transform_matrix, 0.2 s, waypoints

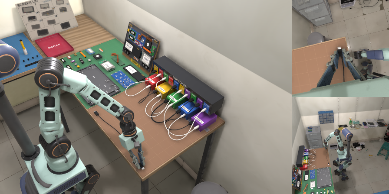R 321 -222 24, 2 -34 -94, -100 -4 0, 16. Base. Camera -32 -771 1082, 42 59 -69, 80 -59 -1
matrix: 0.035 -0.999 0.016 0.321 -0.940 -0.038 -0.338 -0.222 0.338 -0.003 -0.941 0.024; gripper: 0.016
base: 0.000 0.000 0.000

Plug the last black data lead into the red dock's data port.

matrix: 0.035 -0.999 0.020 0.323 -0.940 -0.040 -0.338 -0.220 0.338 -0.007 -0.941 0.030; gripper: 0.000
